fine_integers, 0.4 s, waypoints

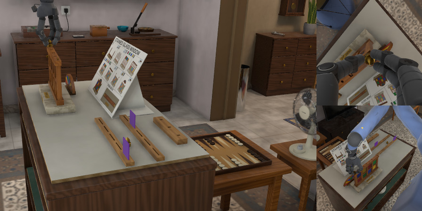R 558 115 264, 0 0 -100, 75 66 0, 14, tips 0 -21 177, 15 11 176, -15 20 177. Base. Camera 348 -1749 610, 36 87 -34, 93 -37 4
55760,11544,26391,-12878,-28632,8,1387,0,-2107,17655,1517,1095,17607,-1517,1964,17722,0,0,0

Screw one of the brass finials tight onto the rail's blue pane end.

55946,11420,26254,-7004,-30564,17,2957,0,-2602,17649,1517,2673,17787,-1517,2312,17719,3,63,0
